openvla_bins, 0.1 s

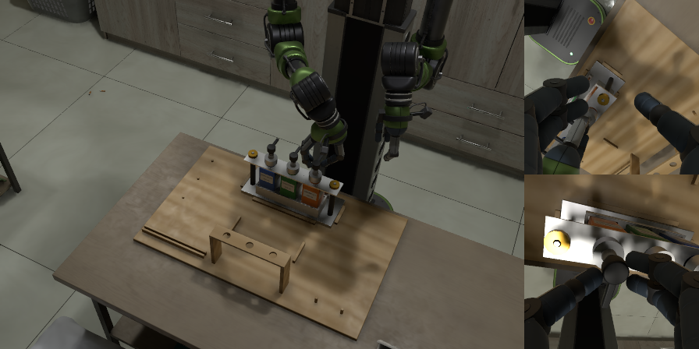R 149 -34 1524, -16 66 74, -98 -22 -2, 20, tips 0 -16 142, 12 21 146, -12 20 146. L 302 -69 1404, -2 57 82, 6 82 -57, 40, tips 0 29 146, 12 -28 147, -12 -28 147. Base. Camera 1298, 1 -68 -73

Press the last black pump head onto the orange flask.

132 115 120 128 128 128 88 128 127 128 128 128 128 128 128 128 128 128 128 128 128 128 81 128 128 128 128 128 128 128 128 128 128 128 128
